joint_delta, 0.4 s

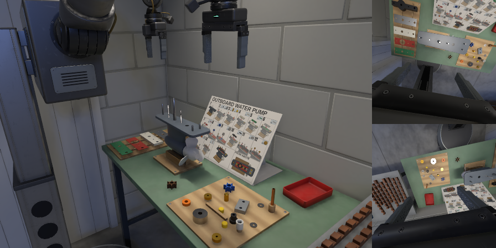R joints -5 128 15 126 -67 34 137, 364 -449 492, 5 4 -100, -7 100 4, 110. L joints 149 -6 -123 112 -31 41 -147, 386 -18 484, 0 0 -100, 0 -100 0, 110. Torso joints 855. Base. Camera -77 -959 560, 50 80 -34, 84 -54 -3

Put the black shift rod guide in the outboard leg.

R632431357500492476337500 B500500500
